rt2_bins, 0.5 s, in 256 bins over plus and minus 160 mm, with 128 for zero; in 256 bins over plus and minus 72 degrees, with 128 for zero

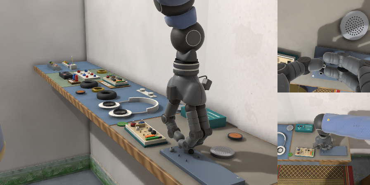R 629 58 24, 0 0 -100, 50 -87 0, 0, tips 0 -12 159, 15 8 159, -15 12 161. Camera 473 -696 361, 6 96 -26, 100 -6 0

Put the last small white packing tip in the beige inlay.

0 105 170 148 128 128 109 255 128 128 128 128 128 128 128 128 128
